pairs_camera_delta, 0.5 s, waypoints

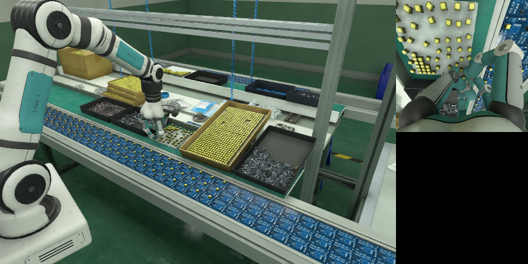R -160 12 1110, 2 87 48, -100 5 -5, 28, tips 0 28 100, 26 -9 109, 6 9 146, -16 21 108, -13 -4 147. Base. Camera 565, -2 -87 -49

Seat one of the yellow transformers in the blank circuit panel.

position x=-1 y=-6 z=-4 grip=-1 thumb thumb_x=+0 thumb_y=+0 thumb_z=+0 index index_x=+0 index_y=+0 index_z=+0 middle middle_x=+1 middle_y=+0 middle_z=+0 ring ring_x=+0 ring_y=+0 ring_z=+0 little little_x=+2 little_y=+0 little_z=+0 | base forward=+0 left=+0 turn_left=+0.0
